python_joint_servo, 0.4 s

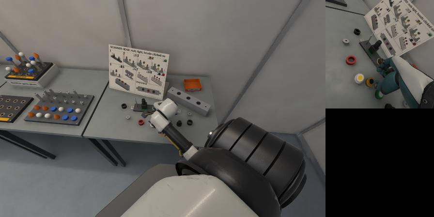R joints -9 14 114 -4 -72 30, 392 -325 887, 0 0 -100, 92 -40 0, 26, tips 16 29 123, 23 72 125, 6 69 124, -10 40 64, -21 39 58. Torso joints 445. Base. Head -41 53. Camera 46 -53 1539, 45 -40 -80, -66 -75 0
arm.servo_j([-0.154, 0.238, 1.998, -0.071, -1.262, 0.518])
arm.gripper.move(0.026)
arm.move_thumb(0.016, 0.029, 0.123)
arm.move_index(0.023, 0.072, 0.125)
arm.move_middle(0.006, 0.069, 0.124)
arm.move_ring(-0.010, 0.040, 0.064)
arm.move_little(-0.021, 0.039, 0.058)
torso.move(0.445)
base.move(0.000, 0.000, 0.000)
head.move(-0.719, 0.921)

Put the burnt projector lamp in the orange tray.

arm.servo_j([0.056, 0.211, 1.851, -0.191, -1.397, 0.677])
arm.gripper.move(0.041)
arm.move_thumb(0.015, 0.019, 0.124)
arm.move_index(0.024, 0.075, 0.125)
arm.move_middle(0.006, 0.075, 0.125)
arm.move_ring(-0.010, 0.040, 0.066)
arm.move_little(-0.022, 0.039, 0.060)
base.move(0.000, 0.000, -0.001)
